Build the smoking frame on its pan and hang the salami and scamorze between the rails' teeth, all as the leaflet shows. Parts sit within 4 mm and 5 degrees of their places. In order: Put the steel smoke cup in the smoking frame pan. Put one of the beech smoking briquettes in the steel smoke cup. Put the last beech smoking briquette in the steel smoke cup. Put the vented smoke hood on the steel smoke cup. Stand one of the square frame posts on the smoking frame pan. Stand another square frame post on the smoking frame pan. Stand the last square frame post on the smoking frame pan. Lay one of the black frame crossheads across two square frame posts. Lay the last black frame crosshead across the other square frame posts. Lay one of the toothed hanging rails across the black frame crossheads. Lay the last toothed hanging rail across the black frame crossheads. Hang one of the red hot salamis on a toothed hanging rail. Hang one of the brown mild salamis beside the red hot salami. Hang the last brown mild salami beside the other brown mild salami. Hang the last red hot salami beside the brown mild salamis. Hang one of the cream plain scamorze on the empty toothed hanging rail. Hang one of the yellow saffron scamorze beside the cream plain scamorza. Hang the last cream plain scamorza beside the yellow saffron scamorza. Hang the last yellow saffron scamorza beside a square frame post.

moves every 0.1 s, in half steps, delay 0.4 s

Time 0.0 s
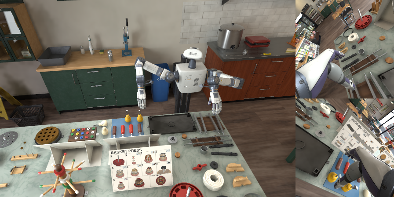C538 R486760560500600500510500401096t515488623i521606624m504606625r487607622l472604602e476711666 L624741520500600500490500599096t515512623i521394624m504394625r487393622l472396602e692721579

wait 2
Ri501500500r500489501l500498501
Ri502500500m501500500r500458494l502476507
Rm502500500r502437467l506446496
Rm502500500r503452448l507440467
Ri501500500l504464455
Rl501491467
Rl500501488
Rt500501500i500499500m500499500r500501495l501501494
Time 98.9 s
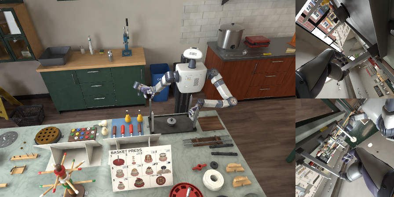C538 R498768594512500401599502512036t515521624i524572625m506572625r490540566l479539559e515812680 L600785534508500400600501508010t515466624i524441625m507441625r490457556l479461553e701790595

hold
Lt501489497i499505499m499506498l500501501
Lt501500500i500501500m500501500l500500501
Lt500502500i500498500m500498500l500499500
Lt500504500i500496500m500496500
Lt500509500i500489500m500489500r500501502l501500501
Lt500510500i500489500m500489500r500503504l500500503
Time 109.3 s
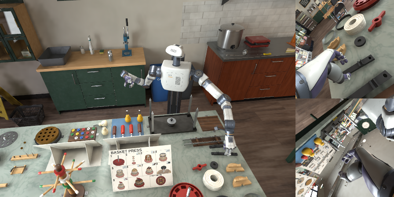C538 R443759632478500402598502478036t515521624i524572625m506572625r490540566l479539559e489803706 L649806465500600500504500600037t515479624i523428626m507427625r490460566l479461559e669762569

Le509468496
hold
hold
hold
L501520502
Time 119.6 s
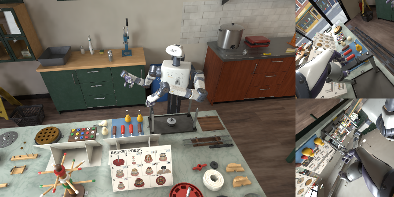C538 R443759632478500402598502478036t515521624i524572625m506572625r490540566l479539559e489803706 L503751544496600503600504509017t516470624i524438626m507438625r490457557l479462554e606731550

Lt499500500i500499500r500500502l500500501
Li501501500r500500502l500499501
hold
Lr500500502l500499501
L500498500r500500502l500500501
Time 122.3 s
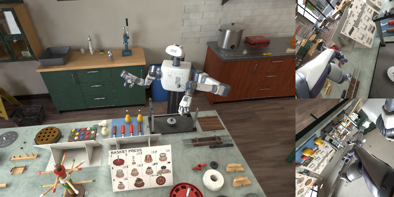C538 R443759632478500402598502478036t515521624i524572625m506572625r490540566l479539559e489803706 L569746515508599493555501583038t515479624i524427625m507426625r490460566l479461559e656724558

L595556458501474502500
L595560458501476502500
L593564459499478503500
L592566460500480504500e539520533
L590568461502482504500
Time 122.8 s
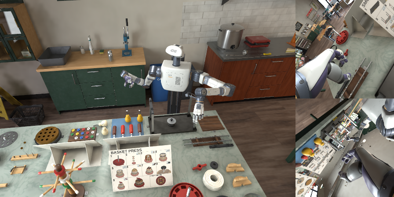C538 R443759632478500402598502478036t515521624i524572625m506572625r490540566l479539559e489803706 L594758503508600495531503595038t515479624i524427625m507426625r490460566l479461559e670729565

L591572462502484504500
L591574462502484504500
L591574462500484504500
L589572463500484504500
L589572463500482504500
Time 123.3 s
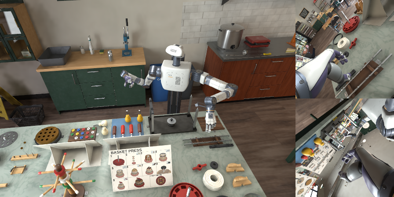C538 R443759632478500402598502478036t515521624i524572625m506572625r490540566l479539559e489803706 L616773493506600497513502599038t515479624i524427625m507426625r490460566l479461559e680735573

L587570464502484505500
L583570466502484504500
L563566474502488504500e497514497
L538556483e497508499
L516534493498498501500
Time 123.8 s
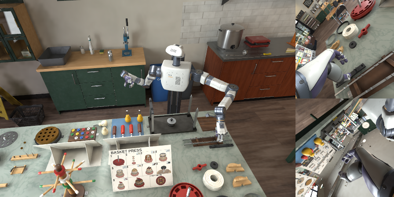C538 R443759632478500402598502478036t515521624i524572625m506572625r490540566l479539559e489803706 L638791484503600499499501600038t515479624i524427625m507426625r490460566l479461559e684741578

hold
hold
L500500500
hold
hold
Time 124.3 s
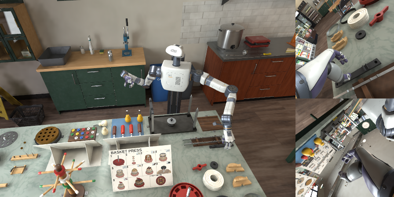C538 R443759631478500402598502478036t515521624i524572625m506572625r490540566l479539559e488803706 L651805479500600500491500600038t515479624i524427625m507426625r490460566l479461559e684744578

hold
L498504501t500506500i500494500m499494500
L498510501t500513500i500487500m499487500
L501512502m500489500
L501512502500498500500
L501512502
L500512500
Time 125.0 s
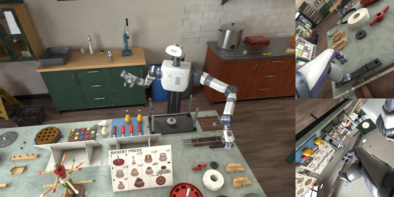C538 R443759632478500402598502478036t515521624i524572625m506572625r490540566l479539559e488803706 L651806479500600499491501600041t515481624i524425625m507425625r490460566l479461559e684744578

L500512500
L500512500
L501512502
L501512502
L500514500
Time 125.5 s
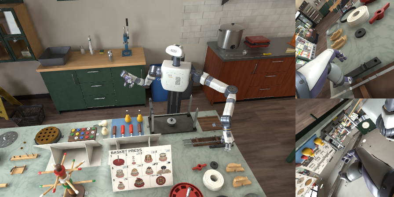C538 R443759632478500402598502478036t515521624i524572625m506572625r490540566l479539559e488803706 L651809479500600500490500600063t515492624i524414625m507414625r490460566l479461559e684745578

L500516500
L500516500
L500512500
L500508496
L500504491
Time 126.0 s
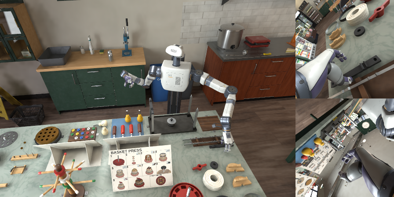C538 R443759632478500402598502478036t515521624i524572625m506572625r490540566l479539559e488803706 L651812479500600500490500600063t515492624i524414625m507414625r490460566l479461559e683746578

L501502488
L501502487
L501502487t501499500
L501500488
L501500493
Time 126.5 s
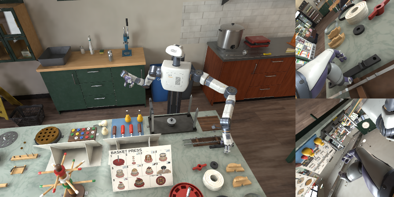C538 R443759632478500402598502478036t515521624i524572625m506572625r490540566l479539559e488803706 L651814479500600500490500600064t515493624i524414625m507414625r490460566l479461559e682748577

hold
hold
hold
L500500504t500499500i500513500m500512500
L500500509502502499500
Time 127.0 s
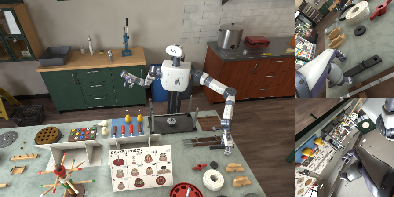C538 R443759632478500402598502478036t515521624i524572625m506572625r490540566l479539559e488803706 L652815476500600500490500600064t515493624i524414625m507414625r490460566l479461559e681748575

L499500512i500512500m500512500
L499500513i500512500m500512500
L499502512i500512500m500512500
L499502512501502502500i499511500m500512500
L499502512t500490500i499501499m500502499r500500499l500499500
L499502513t500478498i499505498m499505497r500500497l500499498
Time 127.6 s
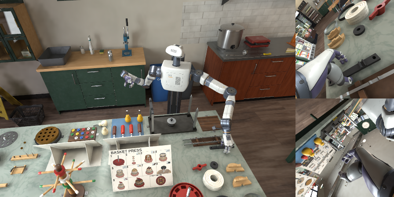C538 R443759632478500402598502478036t515521624i524572625m506572625r490540566l479539559e488803706 L651815477501600500491500600051t515493624i524427625m507426625r490460566l479461559e681748576

L499502512500502500500t501469494i498510496m499509495l501500497
L500500511t502473493i498512496m499511495r500500497l501500497
L499500507t502481495i499512497m500511497r500500497l501500497
Lr500500497
Lt501480494i498513496m500512496r500500497l500500498
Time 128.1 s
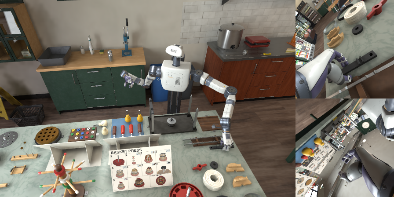C538 R443759632478500402598502478036t515521624i524572625m506572625r490540566l479539559e488803706 L651815480500600500492500600028t515483624i523439624m506439624r490460565l479461559e683748578

Lt501477492i497513495m499512495r500499497l500500498
Lt501476492l500499498
hold
Li498512496r500499498l500499499
hold
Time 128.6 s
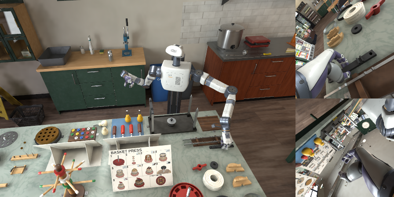C538 R443759632478500402598502478036t515521624i524572625m506572625r490540566l479539559e488803706 L651815482500600500493500600014t516474623i524444625m507444624r490460560l479461554e684747579

Lt502478493m499511495r499499499l500499499
L500486500t501480494i498511496m499510496r499499499
L501458502500502500500t501481495i498510496m499509496r500498499l500499499
L500428504500504500500t501483495
L499412512501508497500t501484496i499509497m499508496
L495402519501514497500t501485496i499508497e520464520
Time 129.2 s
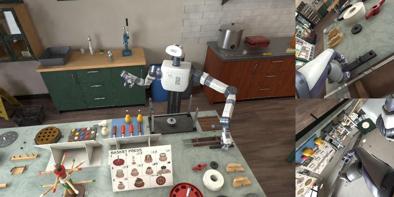C538 R443759632478500402598502478036t515521624i524572625m506572625r490540566l479539559e488803706 L651815482500600500493500600014t516474624i523445625m507444624r490459557l478459552e684747579

L495396528500520496500
L495388533500524496500i498507497
L494384536502526495500t501484496m499507497
L494386536502526495500
L492388536502526495500t501482495i498509496m499508496
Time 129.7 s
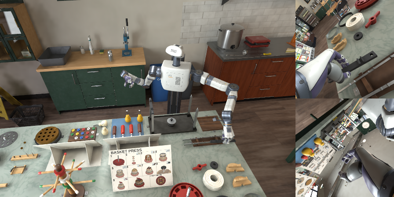C538 R443759631478500402598502478036t515521624i524572625m506572625r490540566l479539559e488804706 L651797484501600501500499600015t516475624i524445625m507445625r490457556l478458551e687742582

L491390539502526495500
L487392545503528497500
L479396553503532497500t501481495m500509496e503472507
L470402561503536497500t501480494i499510496m500509495
L462412567503538497500
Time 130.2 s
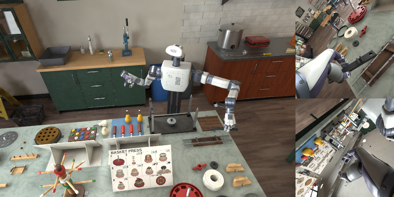C538 R443759631478500402598502478036t515521624i524572625m506572625r490540566l479539559e488804706 L649769493506600500521498598015t516474624i523445625m506445625r490457556l478458551e692736587

L454426575503540497500
L446444581504540498500
L438462584504540498500
L433478586504540500500
L429490586504540500500t502481495
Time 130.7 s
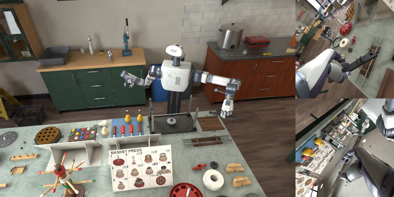C538 R443759632478500402598502478036t515521624i524572625m506572625r490540566l479539559e489803706 L643746507510600499548496588015t516474624i524445625m507445624r490457556l478458551e693730590

L429496586505540502500
L427500582505540502500
L429500577506540504500t501482495i498509497m498509496
L430500570506540504500e493492488
L431498561505542507500
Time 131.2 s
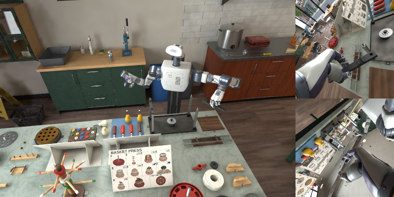C538 R443759632478500402598502478036t515521624i524572625m506572625r490540566l479539559e488803706 L628739528511599498574493567015t516475624i524445625m507445624r490457556l478458551e694729591

L432498549505540507500
L434500540504540509500t501484496i498508497m500508496
L438500534504540509500t501485496m500507496
L450508526504534509500t501484496
L464524518503524507500
